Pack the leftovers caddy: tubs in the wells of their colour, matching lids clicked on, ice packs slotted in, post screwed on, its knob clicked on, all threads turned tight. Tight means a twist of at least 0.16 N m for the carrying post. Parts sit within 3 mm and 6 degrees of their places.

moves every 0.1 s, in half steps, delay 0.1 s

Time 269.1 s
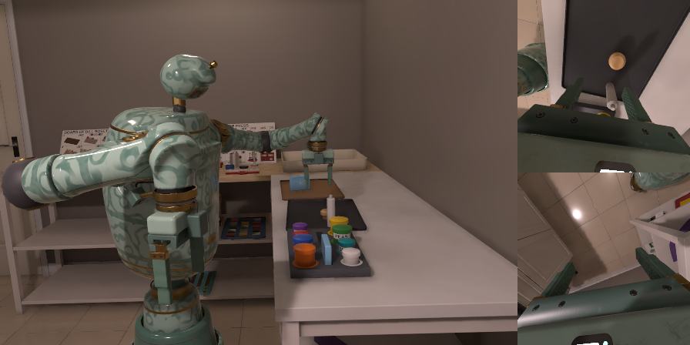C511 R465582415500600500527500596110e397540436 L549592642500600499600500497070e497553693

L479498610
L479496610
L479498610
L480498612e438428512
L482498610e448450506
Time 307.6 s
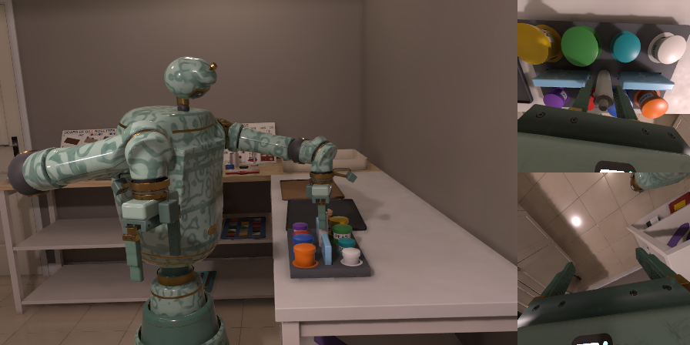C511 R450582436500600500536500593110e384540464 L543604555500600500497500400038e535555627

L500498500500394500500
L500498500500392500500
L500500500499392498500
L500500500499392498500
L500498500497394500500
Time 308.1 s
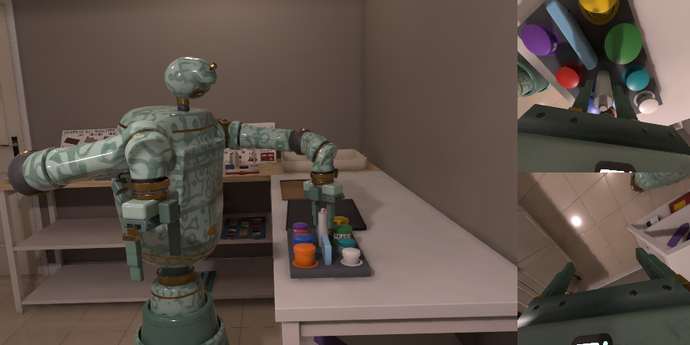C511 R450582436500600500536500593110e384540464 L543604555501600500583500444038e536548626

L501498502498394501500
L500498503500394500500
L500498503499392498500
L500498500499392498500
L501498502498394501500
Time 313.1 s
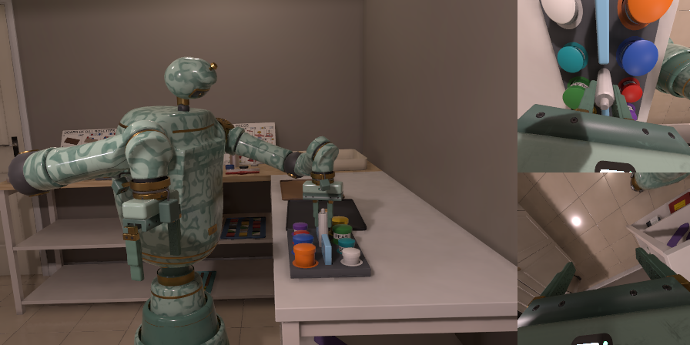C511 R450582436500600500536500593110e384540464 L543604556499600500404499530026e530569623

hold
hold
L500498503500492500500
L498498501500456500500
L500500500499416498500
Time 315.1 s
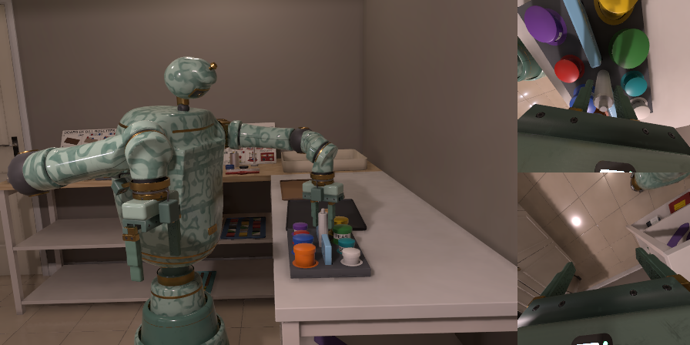C511 R450582436500600500536500593110e384540464 L543604554501600500592499462038e536546627

L501498502498394501500
L500498500499392498500
L500498500499392498500
L500498500498394501500
L500498503498394501500
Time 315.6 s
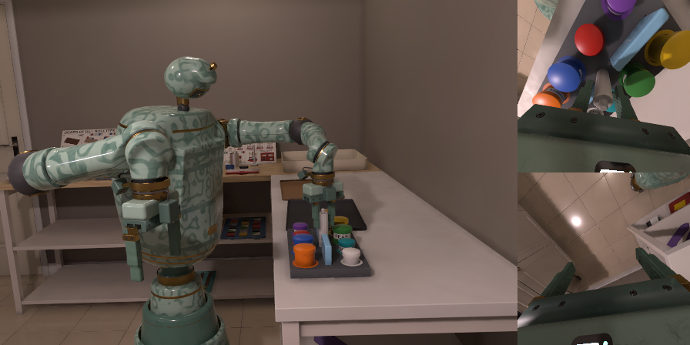C511 R450582436500600500536500593110e384540464 L543604554500600500582500557038e536538626

L500500503499392498500
L500500503499392498500
L500498503499394498500
L501498502500400500500
L500498500500438500500
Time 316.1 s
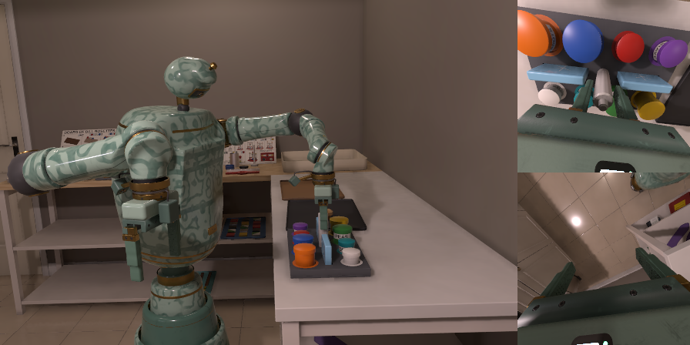C511 R450582436500600500536500593110e384540464 L543604555501600500496500600038e535530624

L498498501500478500500
hold
L501500502500500500462
L500500500
L498500501500502500500
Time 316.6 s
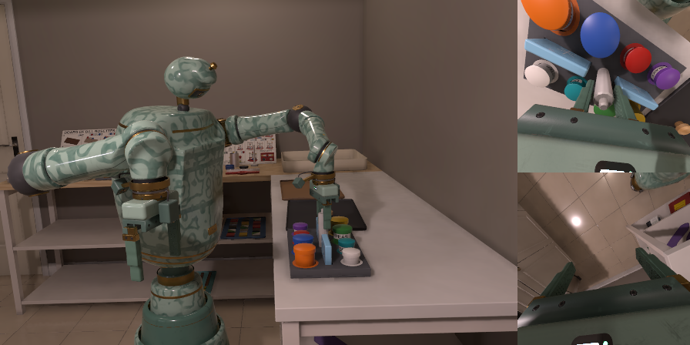C511 R450582436500600500536500593110e384540464 L543604555500600500477500597026e535529624

hold
L498500501500508500500
L498500501500544500500
L498500501500586500500
L498500501501604502500
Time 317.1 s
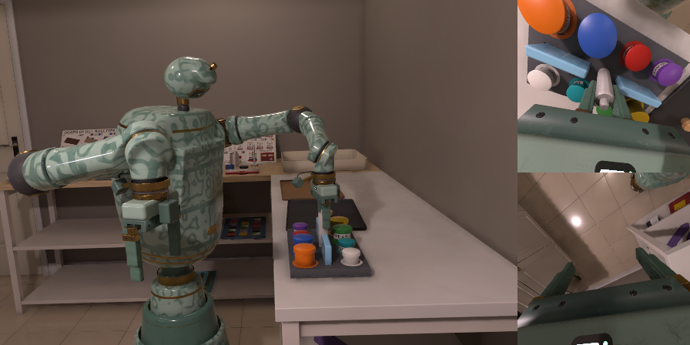C511 R450582436500600500536500593110e384540464 L543604555500600500500500600026e535532625

L498500501501608502500
L497500503501608502500
L497500503501608502500
L497500503504608502500
L498500504504610502500
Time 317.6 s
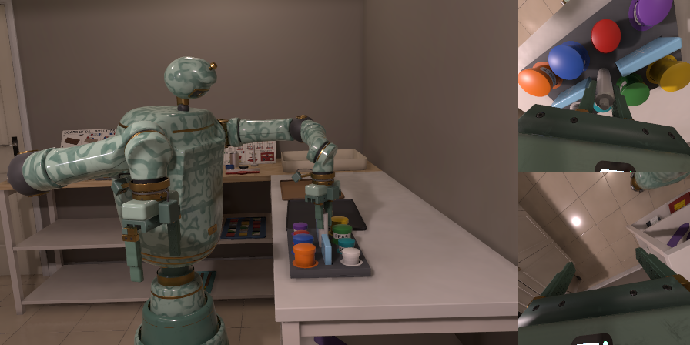C511 R450582436500600500536500593110e384540464 L543604554500600499584500554026e536541626

L498500504503610500500
L499500506504608499500
L499500506504606499500
L501500504504608499500
L502500506504608499500
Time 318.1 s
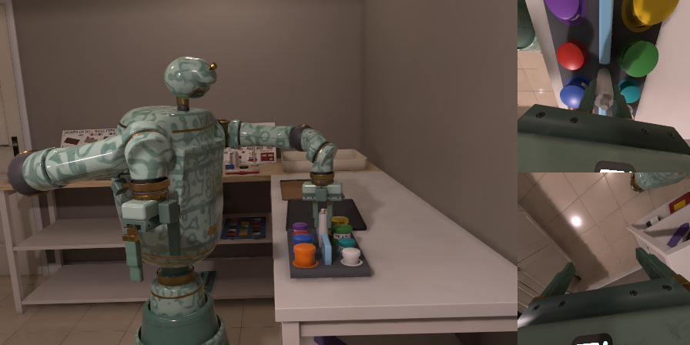C511 R450582436500600500536500593110e384540464 L542604554500600499591500458026e536549627

L502500506503608497500
L504500505503608497500
L504500505503608497500
L505500503503608497500
L505500503503608497500
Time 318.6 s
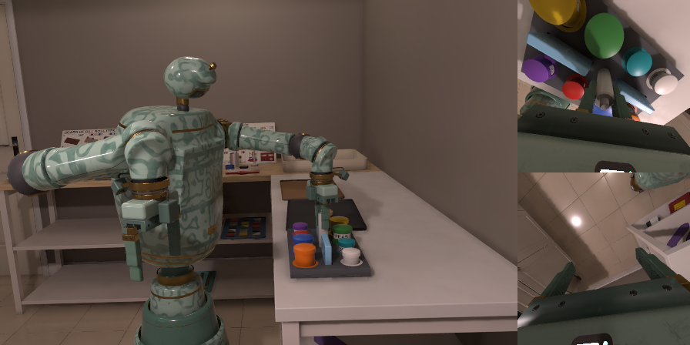C511 R450582436500600500536500593110e384540464 L542604555499600499512499401026e535556627

L504500502503608497500e492530494
L506498501502608496500
L504498499500608497500
L504498499500608497500
L504498499500608497500
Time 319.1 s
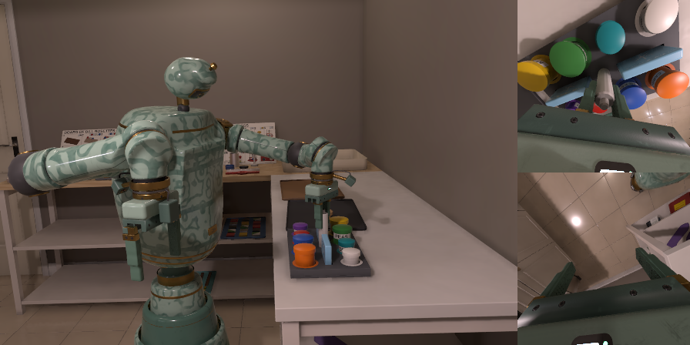C511 R450582436500600500536500593110e384540464 L542605556499600500423499437026e533563626

L505498496500608497500
L503498495500608497500e484530487
L502498496500600497500
L502498496500564497500
hold
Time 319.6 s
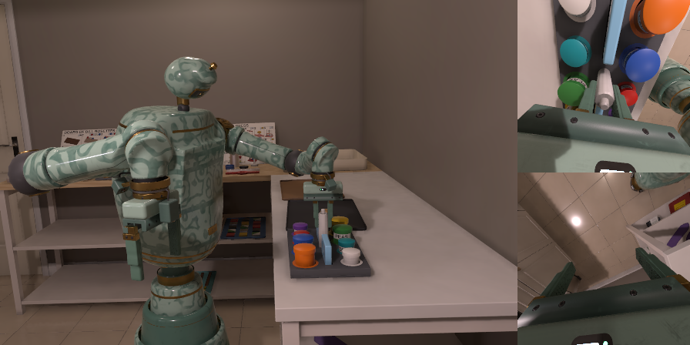C511 R450582436500600500536500593110e384540464 L543605556499600500403499525026e530569624

hold
L499498496
L499498496500500497512
hold
hold
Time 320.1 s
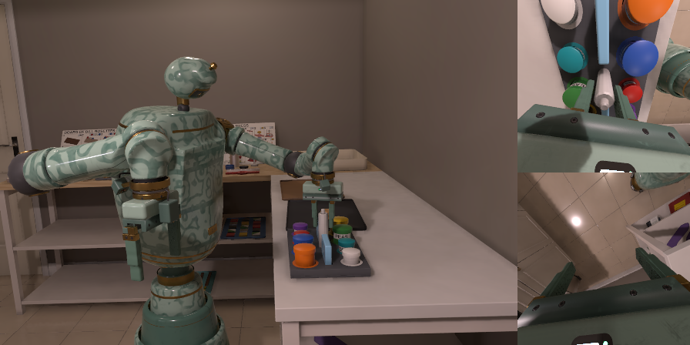C511 R450582436500600500536500593110e384540464 L543605555500600500404500530038e530569623

hold
L500498500500492500500
L500500500500456500500
L498500501499416498500
L498500501497396500500
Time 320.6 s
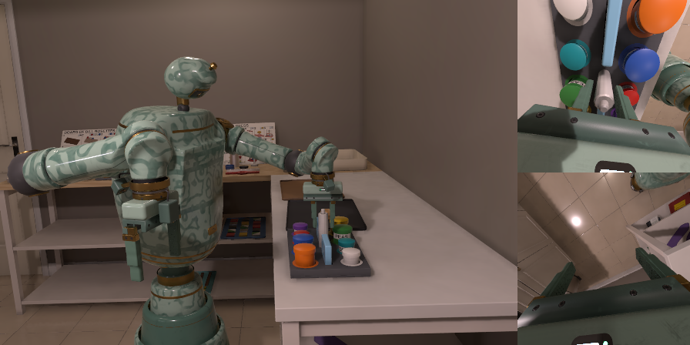C511 R450582436500600500536500593110e384540464 L543605555500600500400500497038e531567624

L498498501497392500500
L498498501500394500500e508478504
L498498501500394500500
L500498500499392498500
L500500500499392498500
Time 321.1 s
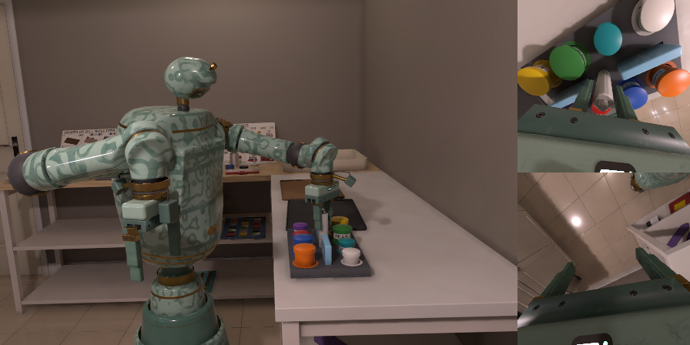C511 R450582436500600500536500593110e384540464 L543605555500600500449500414038e534560626

L498500501497394500500
L498498501498394501500
L500498500500394500500
L500498500500392500500
L500498500499392498500
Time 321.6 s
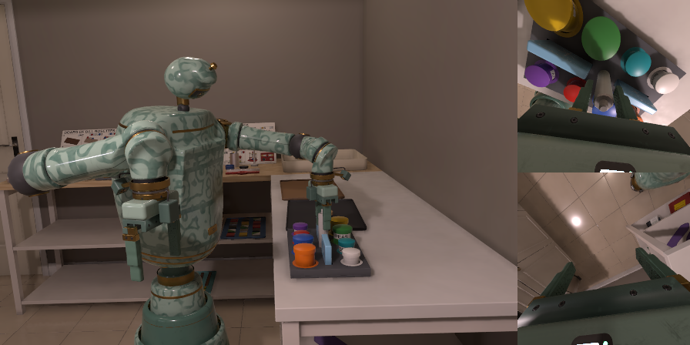C511 R450582436500600500536500593110e384540464 L543605555500600500545500411038e536552626

L500498500499394498500
L500500500500394500500
L500500500498392501500
L501498502497394500500e503480503
L501498502499394498500
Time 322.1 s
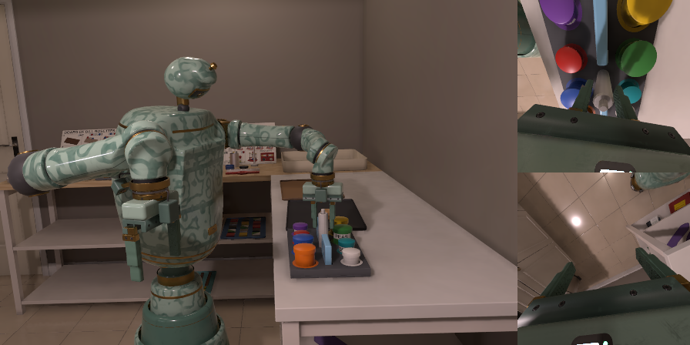C511 R450582436500600500536500593110e384540464 L543605554500600500600500490038e536545627

L501498502500392500500
L500498500500392500500
L498498501499394498500
L500498503499394498500
L500498503499394498500
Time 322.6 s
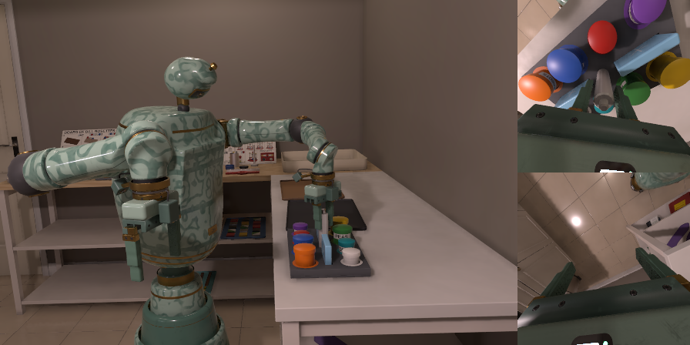C511 R450582436500600500536500593110e384540464 L543605555501600500561500579038e536537626

L501500502497394500500
L501500502497392500500
L500498503500400500500
L498498501500438500500
L498498501
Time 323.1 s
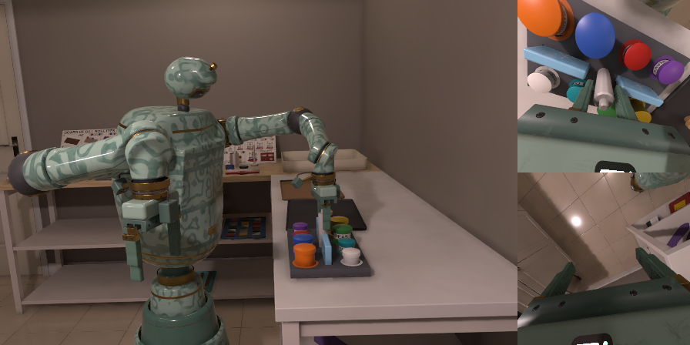C511 R450582436500600500536500593110e384540464 L543605555500600500479500598038e535531624

hold
L500498500500500500462
hold
hold
hold
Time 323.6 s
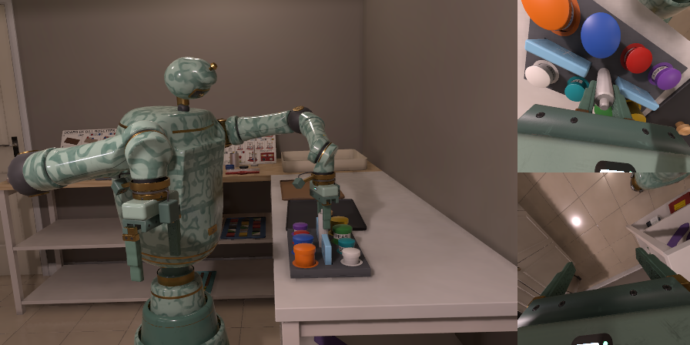C511 R450582436500600500536500593110e384540464 L543605555500600500477500597026e535530624

L498500501500508500500
L498500501500544500500
L498500501500584500500
L498500501501602502500
L498500501501604502500
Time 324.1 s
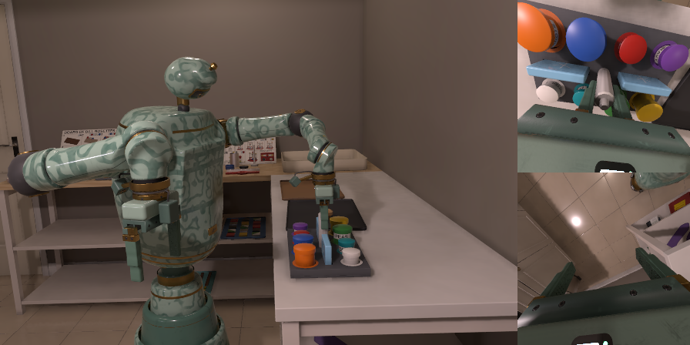C511 R450582436500600500536500593110e384540464 L543605554500600500528500596026e536535625

L497500503501606502500
L497500503503606500500
L497500503503606500500
L498500504503606500500
L498500504503606500500
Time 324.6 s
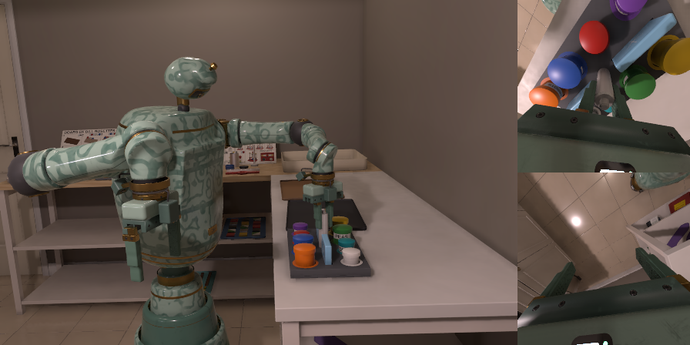C511 R450582436500600500536500593110e384540464 L543605554500600499596500529026e536543627

L499500506504606499500
L499500506504606499500
L499500506504606499500
L502500506504604499500
L502500506504604499500
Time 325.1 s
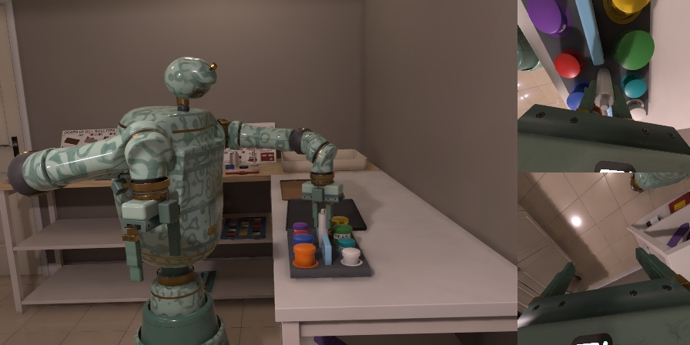C511 R450582436500600500536500593110e384540464 L542605554499600499577500437026e536551627

L504500505503606497500
L504500505503606497500
L504500505503606497500
L505500503503606497500
L504500502502606496500
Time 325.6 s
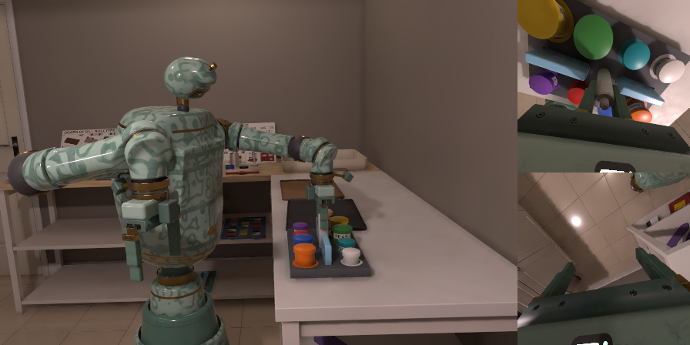C511 R450582436500600500536500593110e384540464 L542605555499600499490499400026e535557627

L506500501502602496500
L506500501502582496500
L504500499500560497500
L504500499500550497500
L504498499500548497500
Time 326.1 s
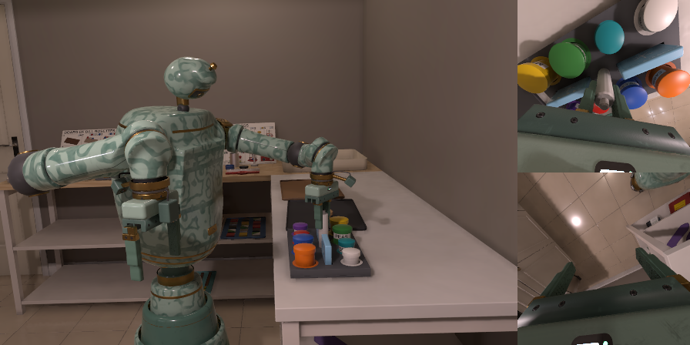C511 R450582436500600500536500593110e384540464 L542605555499600500429499430026e534562626

L503498497500548497500
L503498497500546497500e492516494
L502498499500534497500
hold
hold
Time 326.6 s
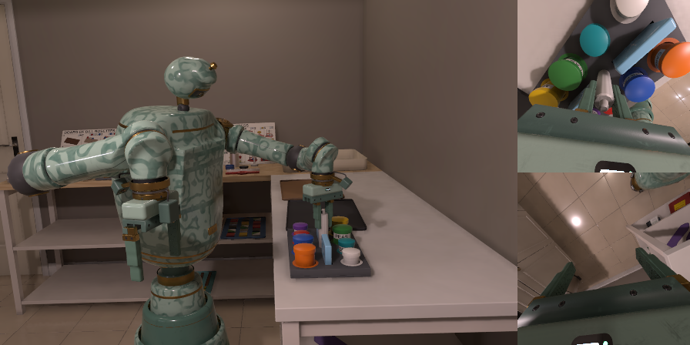C511 R450582436500600500536500593110e384540464 L543605555500600499412500452027e533564625

hold
L498500501502506499511
hold
hold
L500498500
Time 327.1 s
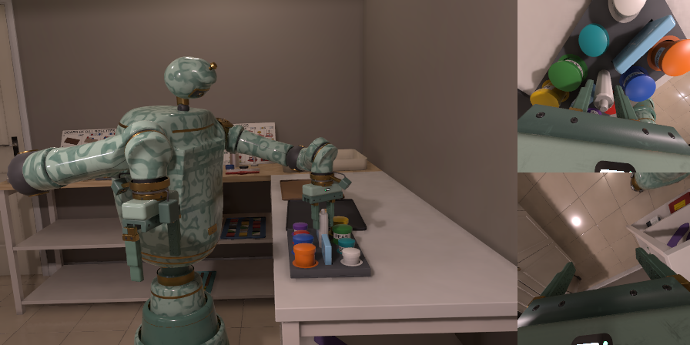C511 R450582436500600500536500593110e384540464 L543605555500600500411500454038e532564625

L500486500500500500500
L498464501
L500436503500498500500
L501414504500496500500
L504422527500488500524
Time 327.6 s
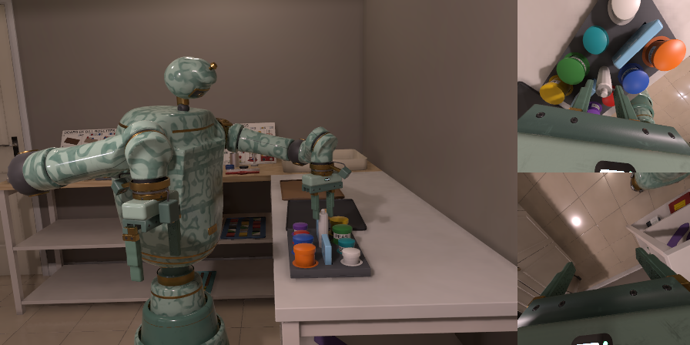C511 R450582436500600500536500593110e384540464 L543592555500600500412500453038e535555625

L511458564500478500500
L518492591501472502500
L520514600501470502500
L518524601501470502500
L517528600501470502500
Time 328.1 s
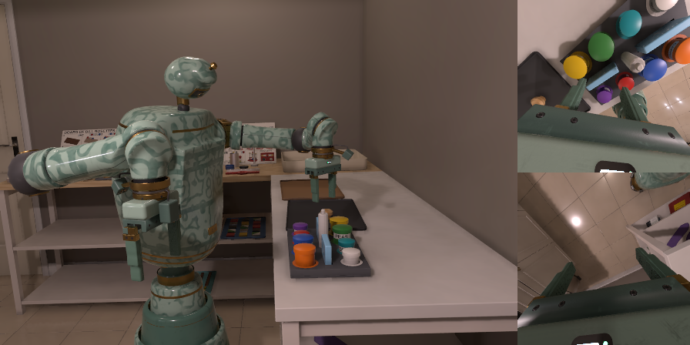C511 R450582436500600500536500593110e384540464 L547590577501600500425500433062e539551647

L518528601500470500500e490522598
L517530603500468500500e483524596
L517528603501468502500
L518528601501470502500
L517528600501470502500
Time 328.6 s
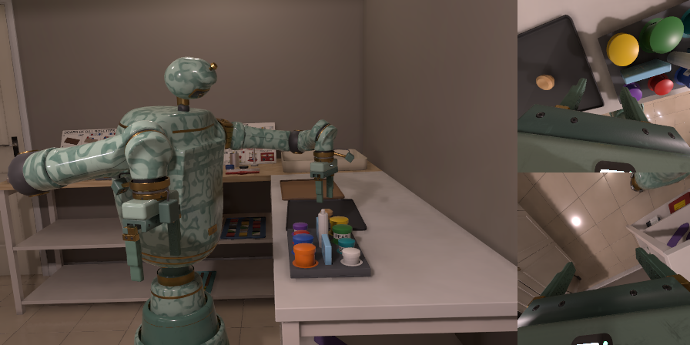C511 R450582436500600500536500593110e384540464 L552597604500600500447500415062e534555673

L517528600501470502500
L518526599500470500500
L518526599500470500500
L517528597500472500500
L516530595500472500500
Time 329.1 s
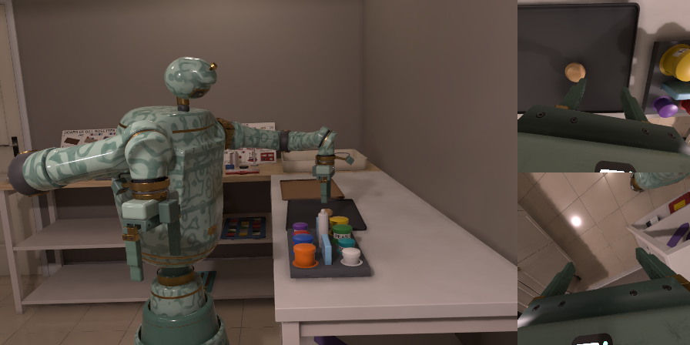C511 R450582436500600500536500593110e384540464 L557605631500600500473500404062e522556694

L514534577500476500500
L508538545500484500500
L504532520502490499500
L501516507
L498504501
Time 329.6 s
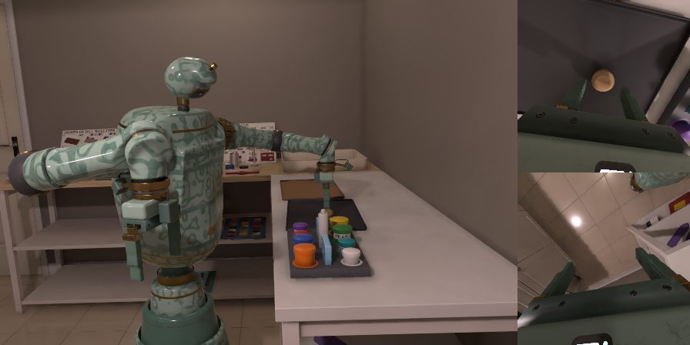C511 R450582436500600500536500593110e384540464 L559613642500600500487500401062e516557701

hold
L500500500
hold
hold
L497514500
L496528501
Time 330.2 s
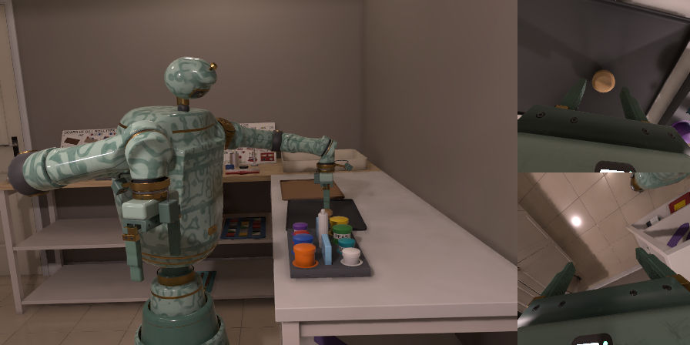C511 R450582436500600500536500593110e384540464 L559614642501600500487500401062e516558701

L497536503
L498536501
L498530501
L500520500
hold
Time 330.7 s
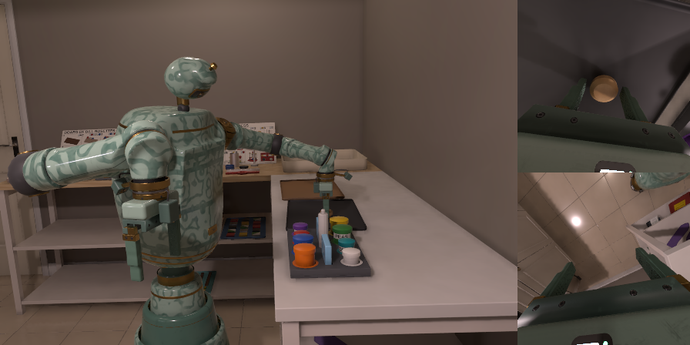C511 R450582436500600500536500593110e384540464 L558622643500600500486500401062e515561700

hold
hold
L498500501500500500460
L498500501500500500460
L500500500500500500460
L500498500500500500490
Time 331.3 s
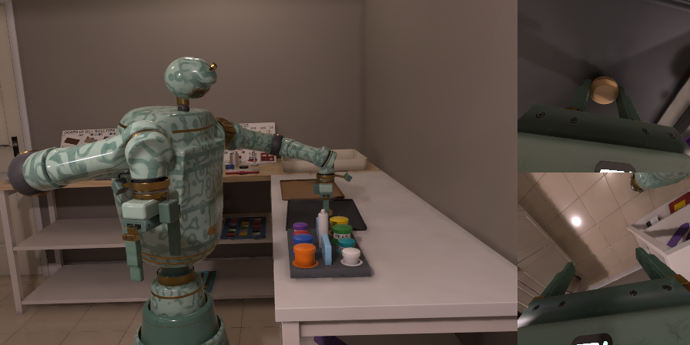C511 R450582436500600500536500593110e384540464 L558623643501600500487500401044e515561700

L500488500500500500490
L498472501500500500490
L500458500
L500454500
L500466500
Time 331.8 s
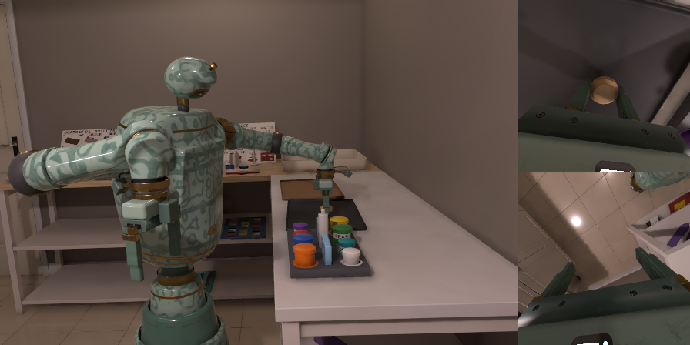C511 R450582436500600500536500593110e384540464 L558616643501600500486500401044e516558701

L498484501
hold
hold
hold
L495490475
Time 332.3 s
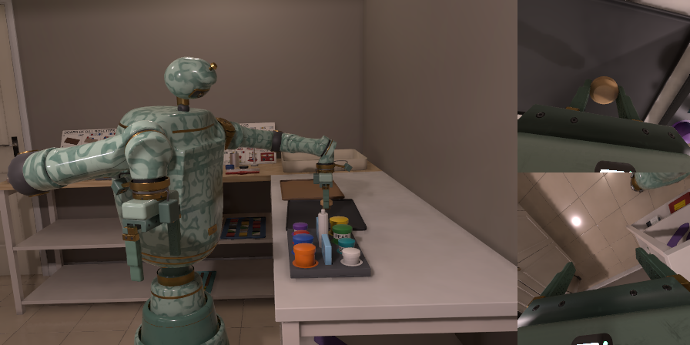C511 R450582436500600500536500593110e384540464 L558613643500600500486500401044e516557701

L491480448
L486470423
L481464407
L480462400
L482462399
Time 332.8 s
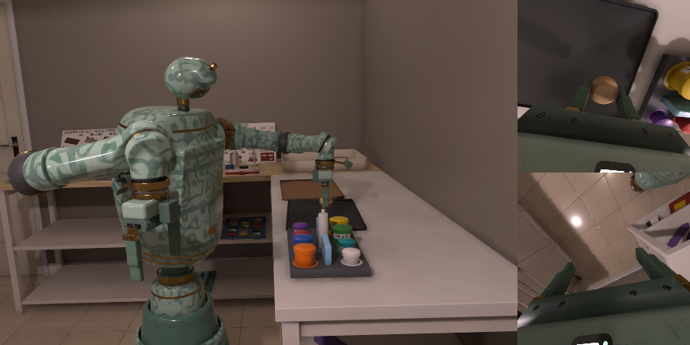C511 R450582436500600500536500593110e384540464 L554605622500600500487500401044e526558688

L483460400
L482460399
L482460399
L482460399
L482460399
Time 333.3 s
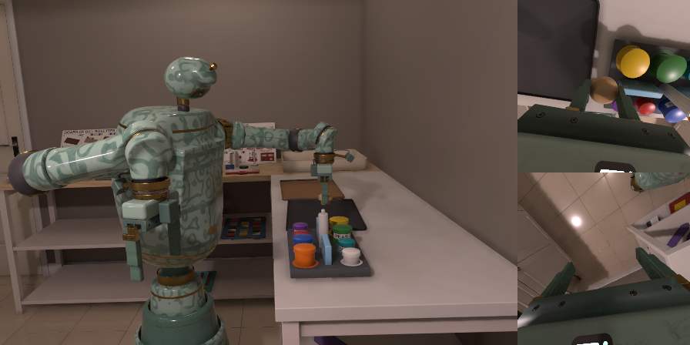C511 R450582436500600500536500593110e384540464 L550595594500600500487500401044e537552664

L480460400
L480462400
L482462399
L482466399
L483472403
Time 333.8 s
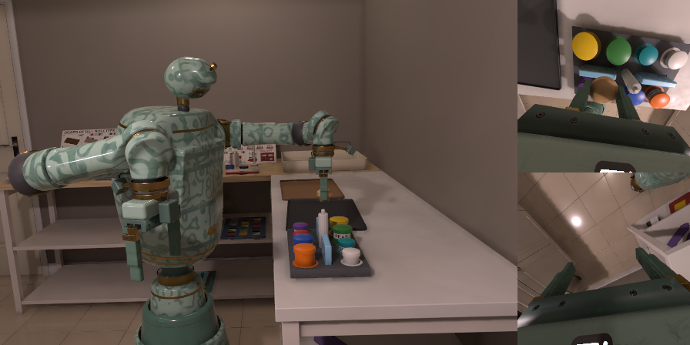C511 R450582436500600500536500593110e384540464 L545585566499600501486501401044e539543637

L486488426
L491504454
L495510478
L501508494
hold
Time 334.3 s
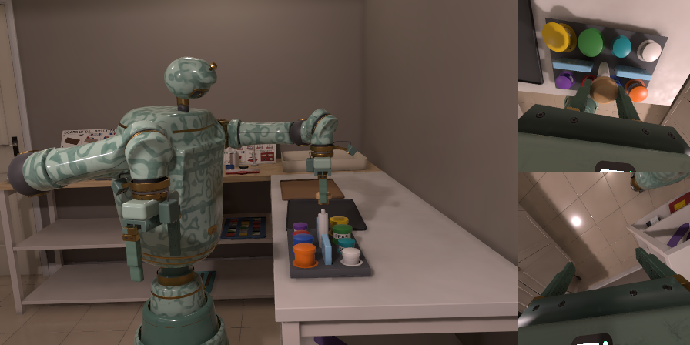C511 R450582436500600500536500593110e384540464 L543585555499600500486500401044e536542625

hold
hold
L497510503
L495520504
L497522503
L498522501
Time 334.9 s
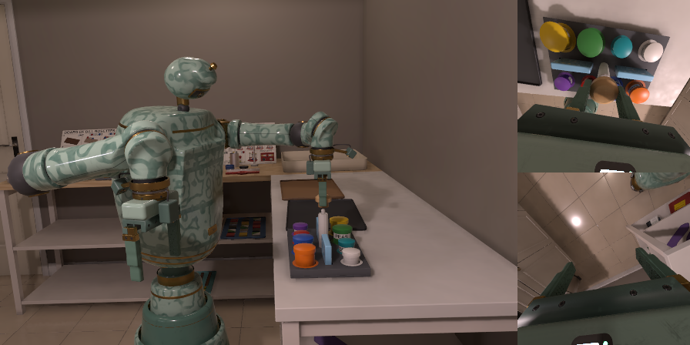C511 R450582436500600500536500593110e384540464 L542588555500600500486500401044e536545626

L498522501e498524501
L498522501
L500518500
L500516500
L501518502
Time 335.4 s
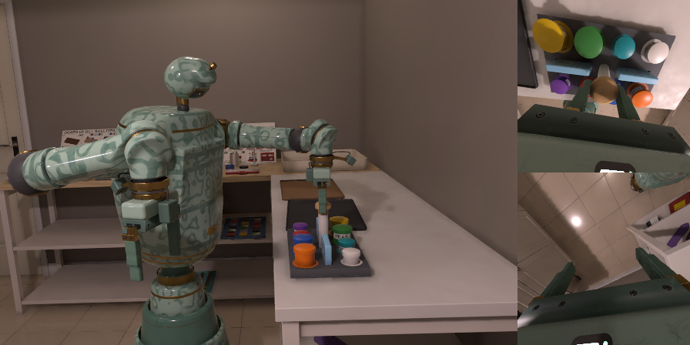C511 R449582436500600500536500593110e384540464 L542592555500600500486500401044e536548626

L501522502
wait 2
L501514502
L501508502
L500500500
L498494501
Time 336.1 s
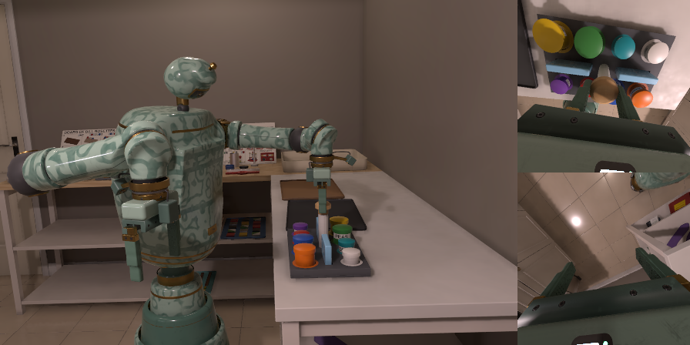C511 R450582436500600500536500593110e384540464 L542592555500600500487500401044e536548626

hold
hold
hold
L500494500500502500512
hold
L498496501
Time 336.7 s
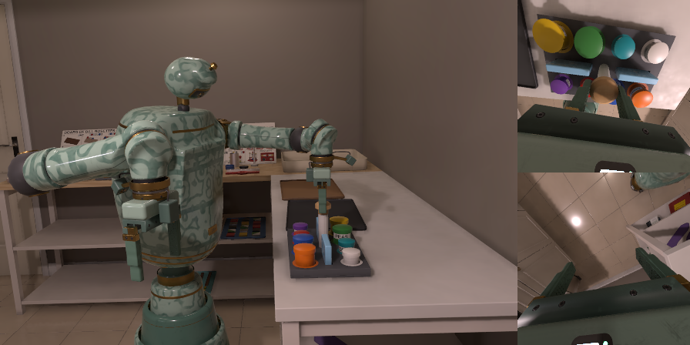C511 R450582436500600500536500593110e384540464 L543591555500600500486500401056e536547626

hold
L500488503
L500464503
L500444516
L500436538
